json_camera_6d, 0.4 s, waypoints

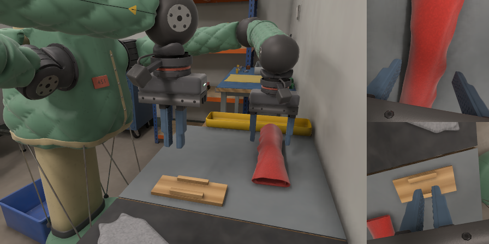R -17 33 491, 2 94 34, -95 -9 31, 13. L 221 41 680, 2 94 34, -95 -9 31, 74. Base. Camera 332, -2 -94 -34
{"right": {"position": [-0.017, 0.033, 0.491], "rotation": [-0.322, 0.330, -0.887, -0.947, -0.093, 0.309], "gripper": 0.013}, "left": {"position": [0.221, 0.041, 0.680], "rotation": [-0.321, 0.331, -0.887, -0.947, -0.094, 0.307], "gripper": 0.074}, "base": [0.000, 0.000, 0.000]}

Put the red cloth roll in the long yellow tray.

{"right": {"position": [-0.016, 0.033, 0.491], "rotation": [-0.322, 0.330, -0.887, -0.947, -0.093, 0.309], "gripper": 0.013}, "left": {"position": [0.222, 0.072, 0.692], "rotation": [-0.321, 0.331, -0.887, -0.947, -0.095, 0.308], "gripper": 0.074}, "base": [0.000, 0.000, 0.000]}
